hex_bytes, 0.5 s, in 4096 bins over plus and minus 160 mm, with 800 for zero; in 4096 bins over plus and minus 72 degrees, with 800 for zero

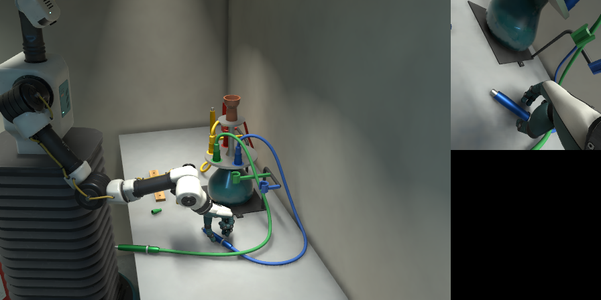R -12 893 1184, 11 99 -13, 75 0 66, 37, tips 14 21 124, 24 73 126, 7 73 125, -10 41 66, -21 39 59. Base. Camera 922, 0 44 90, 100 -1 0

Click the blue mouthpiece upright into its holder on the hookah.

801803880800800800A208118228088007DA8008007E0800800800800800800800800800800
